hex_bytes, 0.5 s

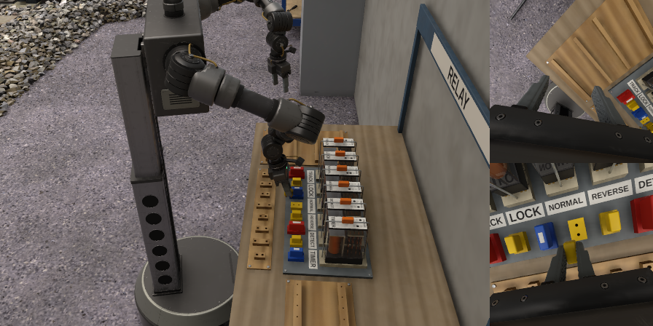R 131 1184 1413, 31 95 -3, -9 -1 -100, 17. L 125 988 1878, 9 99 5, 49 0 -87, 71. Base. Camera 1255, -2 60 80, 100 3 0

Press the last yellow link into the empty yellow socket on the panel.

8BD880927800800800EDB8008008008008008005B9800800800
